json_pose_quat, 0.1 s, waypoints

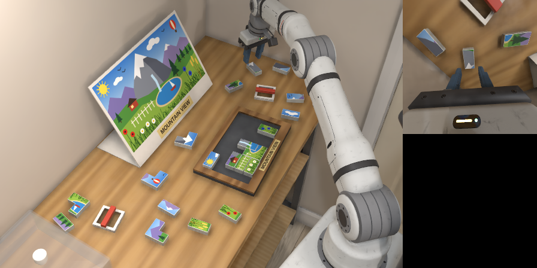R 693 -436 51, 13 -4 -99, 31 95 0, 40. Base. Camera -88 724 1136, 45 -52 -73, -75 -66 0
{"arm": {"position": [0.693, -0.436, 0.051], "rotation": [0.070, 0.154, 0.986, -0.010], "gripper": 0.040}, "base": [0.000, 0.000, 0.000]}

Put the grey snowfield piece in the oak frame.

{"arm": {"position": [0.693, -0.436, 0.029], "rotation": [0.070, 0.150, 0.986, -0.009]}, "base": [0.001, 0.000, 0.000]}
